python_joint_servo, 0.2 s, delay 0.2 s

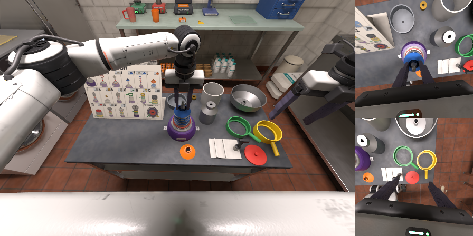R joints 113 79 -106 112 -84 95 -136, 386 -400 249, 0 0 -100, -21 -98 0, 104. L joints 90 5 -90 73 -90 90 -113, 489 -25 194, 0 0 -100, -3 -100 0, 35. Torso joints 350. Base. Camera 143 0 589, 58 0 -81, 0 -100 0
right.servo_j([1.971, 1.386, -1.842, 1.953, -1.460, 1.658, -2.373])
right.gripper.move(0.104)
left.servo_j([1.565, 0.083, -1.570, 1.278, -1.578, 1.570, -1.979])
left.gripper.move(0.035)
torso.move(0.350)
base.move(0.000, 0.000, 0.000)

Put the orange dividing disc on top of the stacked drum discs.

left.servo_j([1.611, 0.083, -1.541, 1.280, -1.545, 1.615, -1.973])
